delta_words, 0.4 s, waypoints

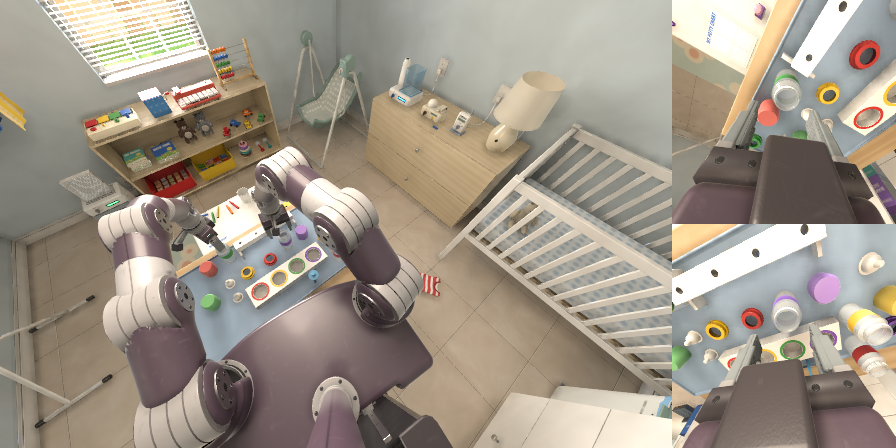R -223 772 446, 0 100 -1, 88 0 48, 70. L -473 772 392, -1 100 0, 86 1 -52, 70. Base. Camera 936, 0 85 53, 100 0 0

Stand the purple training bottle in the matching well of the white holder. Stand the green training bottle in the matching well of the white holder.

R right 1 down 75 away 13 L right 5 down 75 away 3 B500500500
